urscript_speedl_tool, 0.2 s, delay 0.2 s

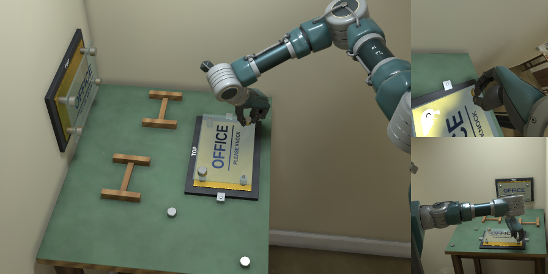R 132 1011 1011, 0 100 0, 82 0 57, 17, tips 14 30 124, 23 64 124, 7 59 125, -10 43 56, -22 42 51. Base. Camera 1919, 1 73 68, 100 -1 0

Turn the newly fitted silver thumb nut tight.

speedl(in_tool([0.006, 0.001, 0.004, 0.02, 0.01, -1.83]), a=5)
rq_move(200)
set_thumb([0.005, -0.014, 0.001])
set_index([0.001, 0.008, 0.002])
set_middle([0.000, 0.008, 0.001])
set_ring([0.000, 0.000, 0.000])
set_little([0.000, 0.000, 0.000])
set_base([0.000, 0.000, 0.00])
